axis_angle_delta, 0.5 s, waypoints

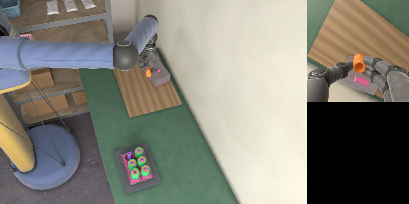R 843 -167 1039, 1 0 -100, -45 89 0, 20, tips 0 -21 176, 15 22 178, -15 21 178. Camera 335 -1280 2363, 26 53 -81, 92 -38 5

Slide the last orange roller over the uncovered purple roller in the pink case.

position: -10.8 -16.4 -0.3; rotation: -0.03 0.07 1.00 5.6; gripper: 0.5; thumb: 0.0 2.0 -0.9; index: 0.0 -1.8 -0.6; middle: 0.0 -1.8 -0.7
